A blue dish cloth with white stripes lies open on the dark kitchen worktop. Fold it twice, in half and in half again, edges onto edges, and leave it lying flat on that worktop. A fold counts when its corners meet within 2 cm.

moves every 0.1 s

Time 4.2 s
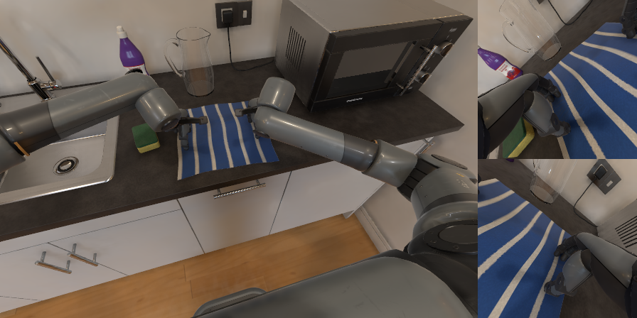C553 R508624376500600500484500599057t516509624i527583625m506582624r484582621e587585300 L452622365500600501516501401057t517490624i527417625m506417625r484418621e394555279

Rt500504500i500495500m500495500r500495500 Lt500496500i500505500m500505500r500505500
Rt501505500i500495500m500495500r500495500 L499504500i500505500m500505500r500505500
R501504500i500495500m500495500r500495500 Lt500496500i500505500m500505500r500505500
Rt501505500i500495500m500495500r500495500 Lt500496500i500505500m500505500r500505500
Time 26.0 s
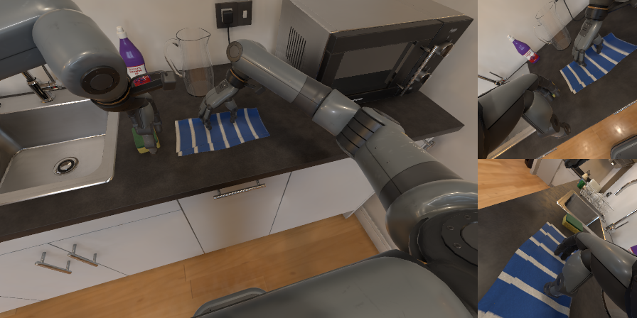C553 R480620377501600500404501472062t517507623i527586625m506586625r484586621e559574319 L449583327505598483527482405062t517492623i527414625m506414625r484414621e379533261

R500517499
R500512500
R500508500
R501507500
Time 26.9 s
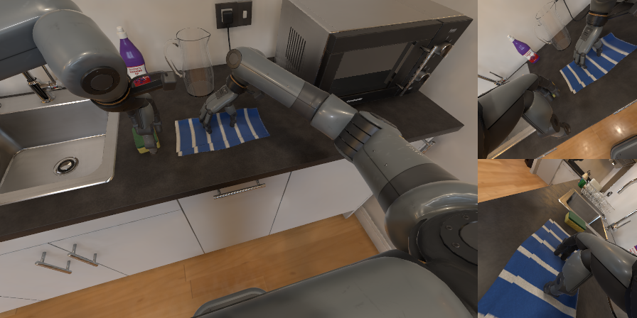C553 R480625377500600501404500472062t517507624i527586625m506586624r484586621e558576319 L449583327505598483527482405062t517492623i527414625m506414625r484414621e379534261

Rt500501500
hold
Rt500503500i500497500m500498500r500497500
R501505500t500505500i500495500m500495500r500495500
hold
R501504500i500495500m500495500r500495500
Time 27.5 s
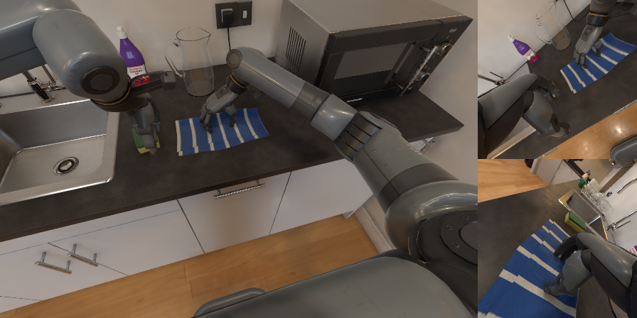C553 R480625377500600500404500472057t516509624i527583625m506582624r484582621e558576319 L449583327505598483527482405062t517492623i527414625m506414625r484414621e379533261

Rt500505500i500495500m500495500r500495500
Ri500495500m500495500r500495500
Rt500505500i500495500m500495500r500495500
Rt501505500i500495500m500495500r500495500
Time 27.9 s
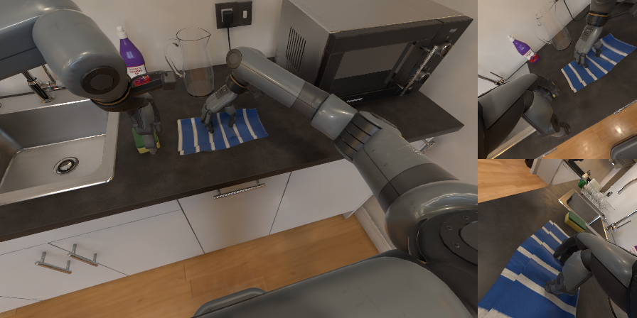C553 R480624377500600500404500472049t516512624i526578625m506577624r485576621e558576319 L449583327505598483527482405062t517492623i527414625m506414625r484414621e379533261

Rt501505500i500495500m500495500r500495500
Rt501505500i500495500m500495500r500495500
Rt500505500i500495500m500495500r500495500
Rt500505500i500495500m500495500r500495500
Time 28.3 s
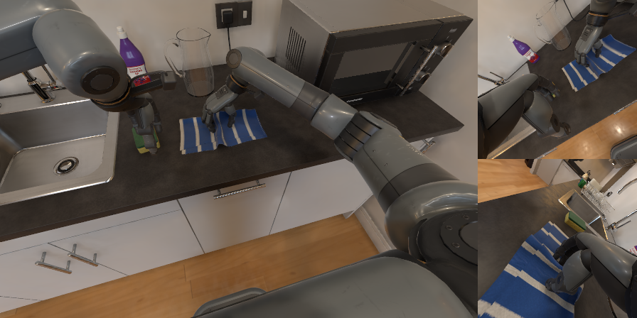C553 R480624377500600500404500472040t517515624i526573625m506571624r485569621e558576319 L449583327505598483527482405062t517492623i527414625m506414625r484414621e379533261

Rt500506500i500495500m500495500r500495500
Rt500506500i500495500m500495500r500495500
Rt501506500i500495500m500495500r500495500
Rt501506500i500495500m500495500r500495500
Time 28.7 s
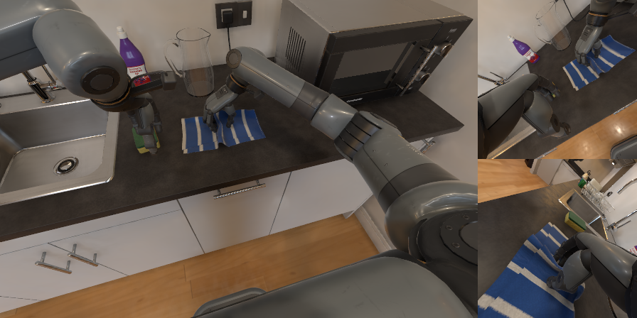C553 R480624377500600500404501472030t516520624i525567625m506565624r486563621e558576319 L449583327505598483527482405062t517492623i527414625m506414625r484414621e379533261

R501504500t501506500i500495500m500495500r500495500
Rt500507500i500495500m500495500r500494500
Rt500507500i500495500m500495500r501494500
Rt500507500i500495500m500495500r501494500
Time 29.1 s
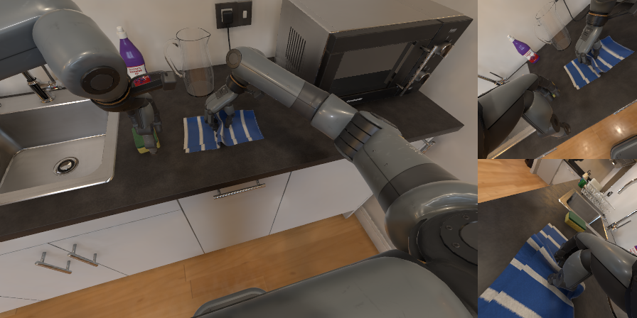C553 R480624377501600500404501472018t516526624i525561625m506559625r487556621e558576319 L449583327505598483527482405062t517492623i527414625m506414625r484414621e379533261

Rt501507500i500495500m500495500r501494500
Rt501507500i500495500m500495500r501494500
Rt501508499i500495500m500495500r500495499
R501504500t500508499i499495500m500495500
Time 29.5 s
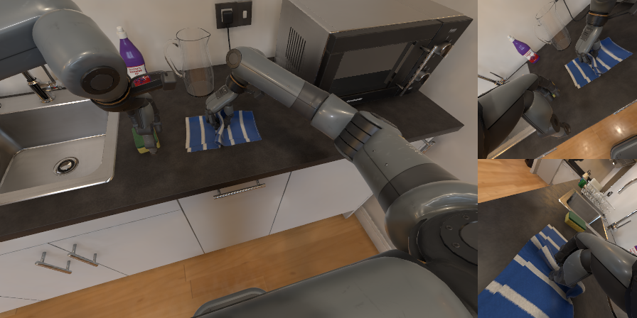C553 R480624377501600500404501472005t517532624i524555625m506553625r487549621e558576319 L449583327505598483527482405062t517492623i527414625m506414625r484414621e379533261

Rt500508500i499494500m500495500
Rt500506500i499494499m500496500
Rt501509497i500494498m500497498
R501504501t503526490i499485494m500491496
Rt506539480i498477489m500487493
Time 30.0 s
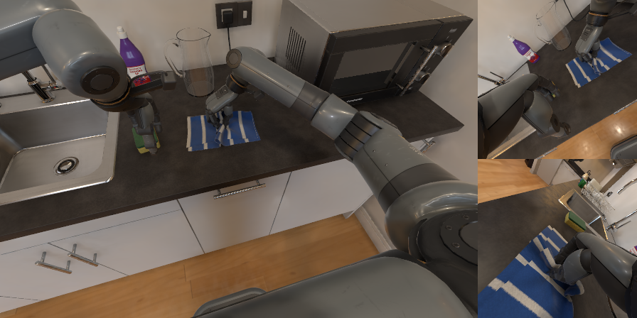C553 R480624377500600500404501472000t516535624i524551625m506550625r487548621e558576319 L449583327505598483527482405062t517492623i527414625m506414625r484414621e379533261

Rt507543477i498474487m500485493
Rm500486492
hold
Rt507544476m500486492
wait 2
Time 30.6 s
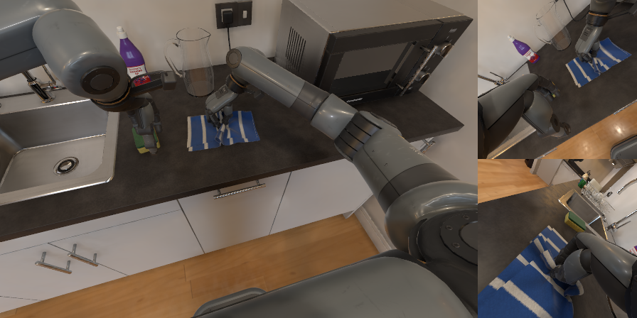C553 R480624377500600500404500472000t515536624i524550625m506550625r487548621e558576319 L449583327505598483527482405062t517492623i527414625m506414625r484414621e379533261

R502498500501500496500
R502491500502500492500
R503481501502501491500
R505472501502500491500
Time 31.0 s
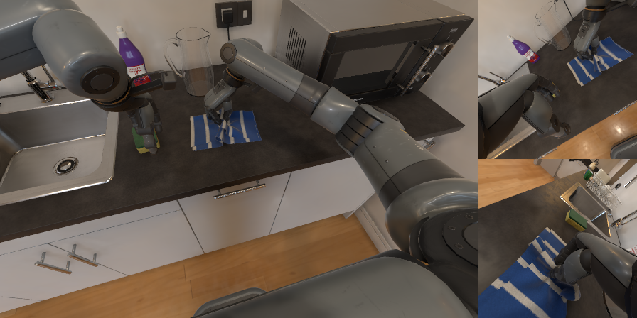C553 R482619377511599503404512473000t515536624i524549625m506550625r487548621e558573319 L449583327505598483527482405062t517492623i527414625m506414625r484414621e380533260

R510465502503500490500
R516462504503500490500
R522463506502500491500
R526467507502500491500
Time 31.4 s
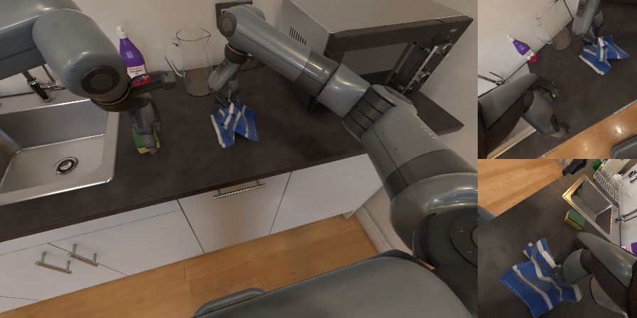C553 R488604379523597507407524473000t515536624i524549625m506550625r487548621e559564322 L449583327505598483527482405062t517492623i527414625m506414625r484414621e380533261

R530470508502500491500
R532474509502500491500
R529481508502500491500
R525486507502500491500
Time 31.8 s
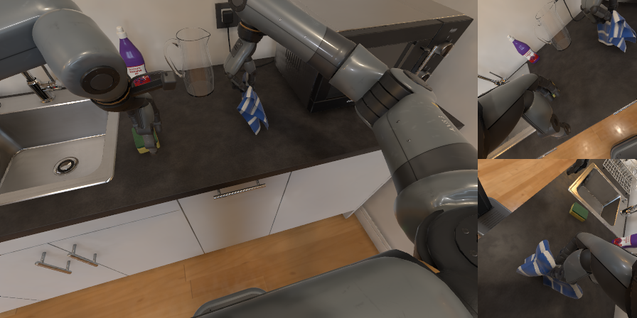C553 R503592383538592510412539475000t515536624i524549625m506550625r487548621e562557323 L449583327505598483527482405062t517492623i527414625m506414625r484414621e379533261

R520491505502500494500
R514494504
R507497502
hold
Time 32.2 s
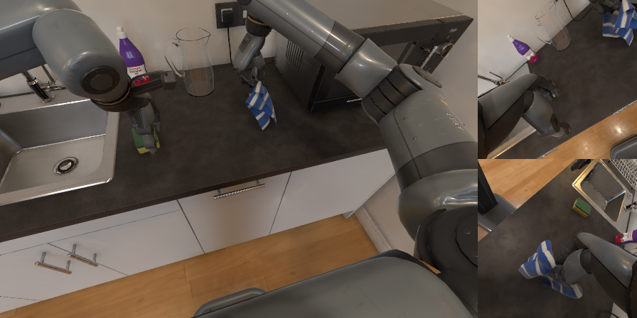C553 R509590385541590512413543476000t515536624i524549625m506550625r487548621e564555323 L449583327505598483527482405062t517492623i527414625m506414625r484414621e379533261

hold
hold
hold
hold
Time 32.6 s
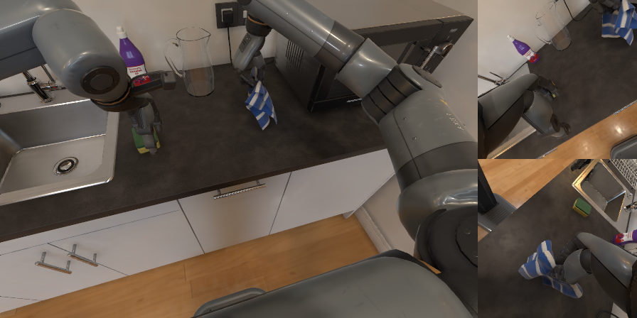C553 R509590385541590512413543476000t515536624i524549625m506550625r487548621e564555323 L449583327505598483527482405062t517492623i527414625m506414625r484414621e380533261

hold
hold
hold
hold
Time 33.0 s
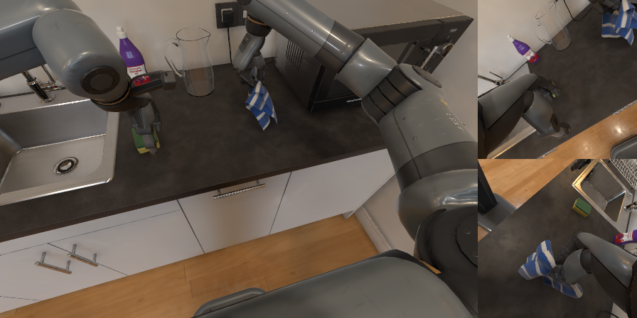C553 R509590385541590512413543475000t515536624i524549625m506550625r487548621e564555323 L449583327505598483527482405062t517492623i527414625m506414625r484414621e379533261

hold
hold
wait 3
R491504497
R481509494
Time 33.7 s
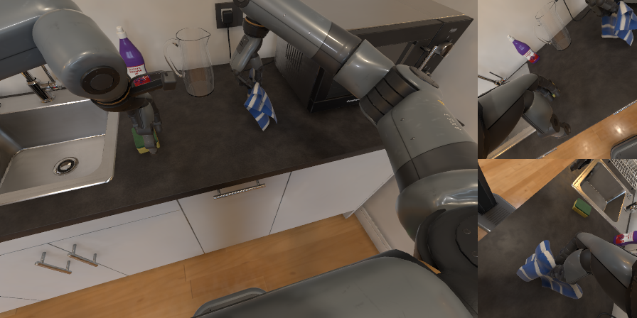C553 R506591384541591512413543475000t515536624i524549625m506550625r487548621e563556323 L449583327505598483527482405062t517492623i527414625m506414625r484414621e379533261

R472513492
R466515491e485504502
R464517490
R464518489
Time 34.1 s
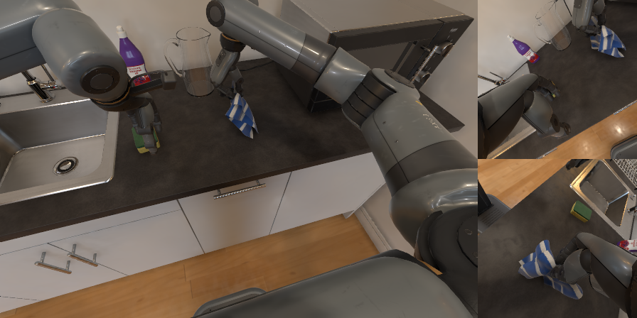C553 R491598380541590512413543475000t515536624i524549625m506550625r487548621e557558324 L449583327505598483527482405062t517492623i527414625m506414625r484414621e380533261

R464520489
R464522490
R465523491
R465524490
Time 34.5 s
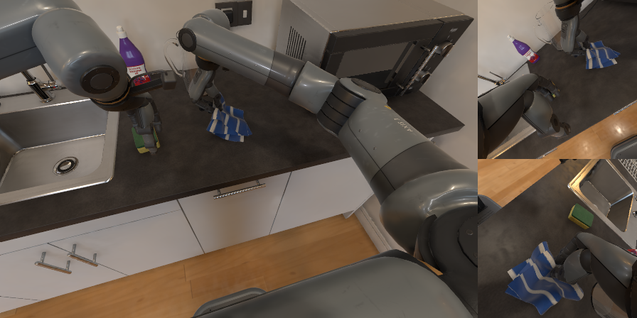C553 R475608375541590512413543475000t515536624i524549625m506550625r487548621e546562324 L449583327505598483527482405062t517492623i527414625m506414625r484414621e379533261

R467526490500500500500
R470526491
R475522493
R480519494
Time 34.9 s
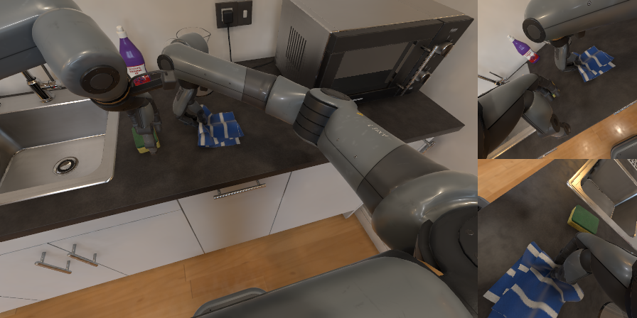C553 R463619371542590511413543475000t515536624i524549625m506550625r487548621e535565322 L449583327505598483527482405062t517492623i527414625m506414625r484414621e380533261

R486514496
R491510497
R495505498
hold
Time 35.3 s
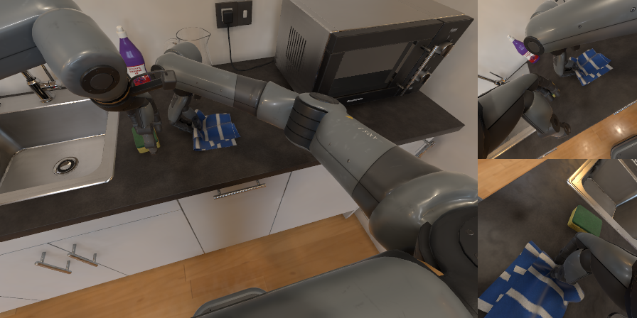C553 R459622370541590512413543475000t515536624i524549625m506550625r487548621e531567321 L449583327505598483527482405062t517492623i527414625m506414625r484414621e380533261

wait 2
Rt507538481i498481490m500490494r500503501
R500499500t503513494i500505501m500508499r499514502
R500498500t502483500i503527502m500531502r497530502
R500497500t502470500i503534500m500533500r497532500
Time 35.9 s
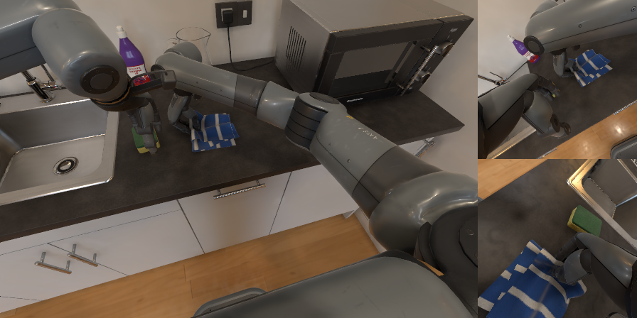C553 R459622370541590512413543475005t516539622i524558626m506561626r486562623e531567321 L449583327505598483527482405062t517492623i527414625m506414625r484414621e379533261

Rt501466501i503529498m500525499r498520499
R501497499500500501500t500482500m500512498r499511498
R501492499500500503500i501512498m500509498
R503485499500500505500i501507499m500503500
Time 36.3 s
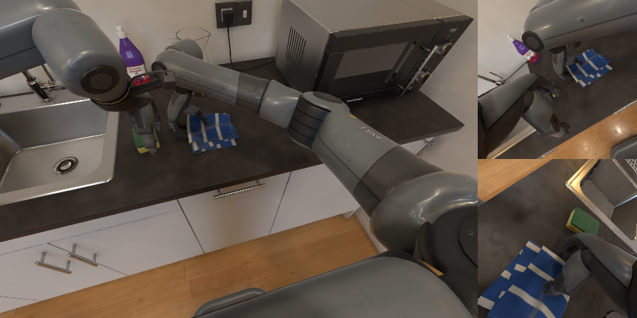C553 R460620370539591512412541475063t517507624i527587624m506586624r484585621e533567321 L449583327505598483527482405062t517492623i527414625m506414625r484414621e379533261

R507476498501499506500t500501500i500501500m500500501e523494505
R514469498501499506500i500497501m500498501r500501500e528493505
R526467499501500506500
R539470501501500507500
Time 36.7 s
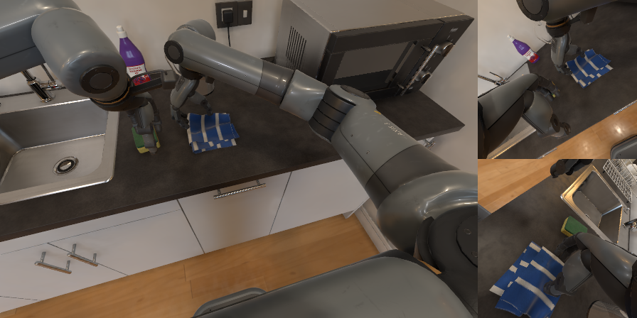C553 R466607370530594514409533475063t517508624i527587625m506587625r484586621e545565323 L449583327505598483527482405062t517492623i527414625m506414625r484414621e380533261

R548480503501500507500i500499500
R553491505501499506500
R554501505500499506500
R552507506500500506500
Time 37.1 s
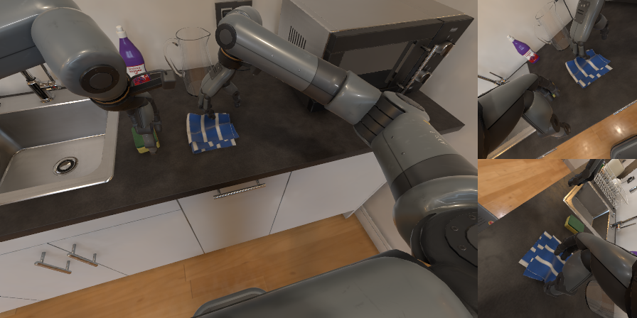C553 R487602372520597516406523475062t517508624i527586625m506586625r484586621e567567319 L449583327505598483527482405062t517492623i527414625m506414625r484414621e379533260

R546513505501500506500
R538518504501499506500
R525521503501499506500
R514521502501500506500
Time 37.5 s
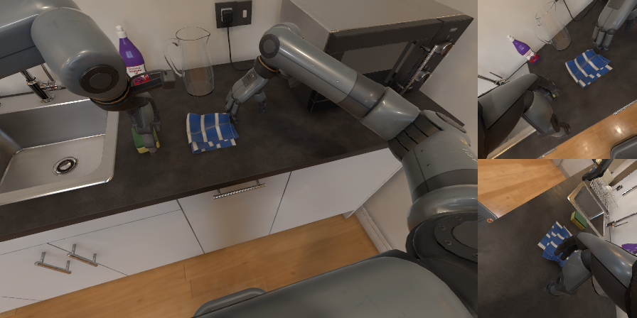C553 R503610374510598517404514474062t517508624i527586625m506586625r484586621e581571312 L449583327505598483527482405062t517492623i527414625m506414625r484414621e379533261

R506515501501500506500e510506491
R503509500501500505500e507503494
R501504500501500503500e504501497
R500501499500500501500e501501499
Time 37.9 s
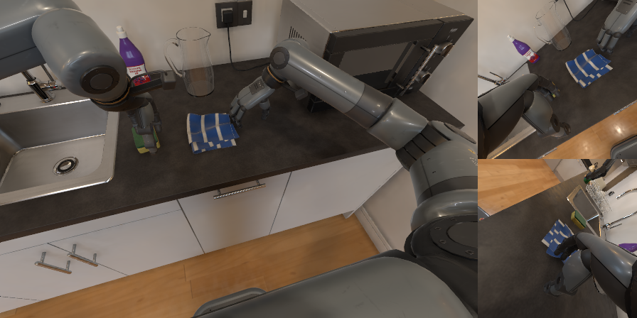C553 R505615374503598519404507475062t517508624i527586625m506586625r484586621e585573308 L449583327505598483527482405062t517492623i527414625m506414625r484414621e379533261

hold
R500500500 L500500500
R500502500
R497509499
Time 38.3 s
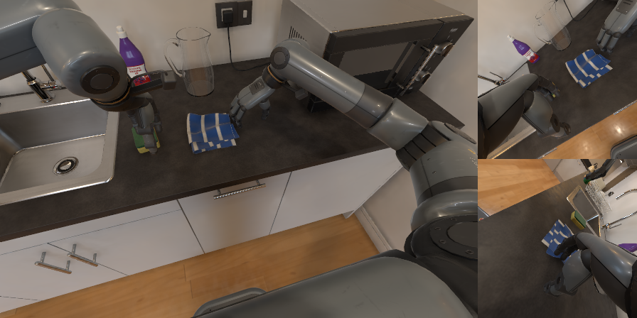C553 R505615374503598518404507475062t517508624i527586625m506586625r484586621e585574308 L449583327505598483527482405062t517492623i527414625m506414625r484414621e380533261

R495517499
R495519499
R497517499
R498511499
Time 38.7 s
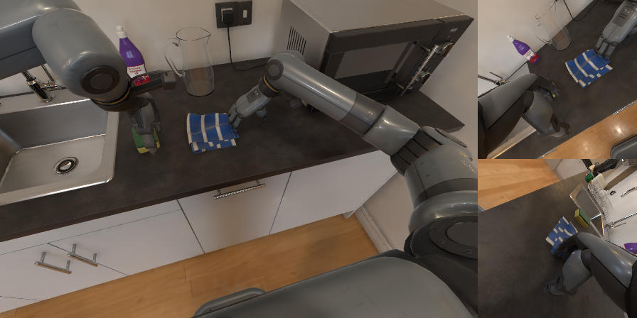C553 R503622373503598518404507474062t517508624i527586625m506586625r484586621e583577308 L449583327505598483527482405062t517492623i527414625m506414625r484414621e380533261

R500506500
R501504500
hold
hold
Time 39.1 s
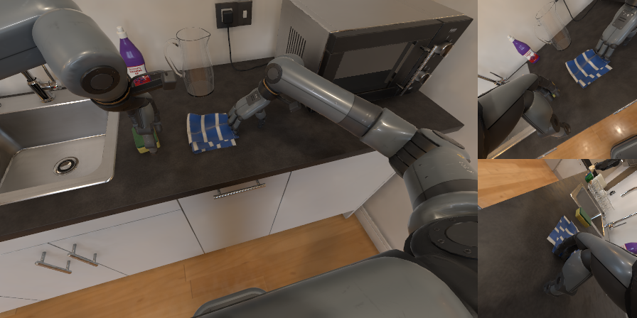C553 R503623374502598519404507475062t517508624i527586624m506586625r484586621e583577308 L449583327505598483527482405062t517492623i527414625m506414625r484414621e379533261

hold
R501502500
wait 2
R501503499
R500503496i500500501
R500502493
